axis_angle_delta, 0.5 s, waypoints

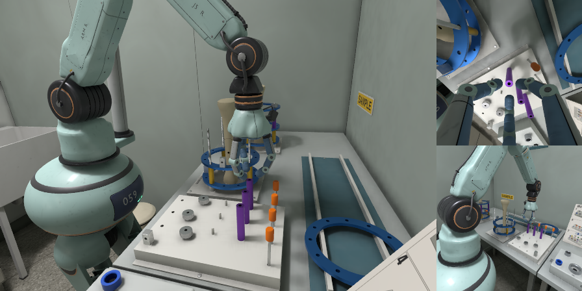R 470 -30 104, 0 0 -100, 50 -87 0, 27, tips 0 -22 147, 19 11 146, -18 11 146. Base. Camera 560 -535 349, -29 90 -33, 96 29 -6

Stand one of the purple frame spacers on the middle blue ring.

position: 0.0 0.0 -3.2; rotation: -0.60 -0.74 0.31 0.1; gripper: 2.8; index: 0.0 0.0 0.0; middle: 0.0 0.0 0.0
base: 0.0 0.0 0.0
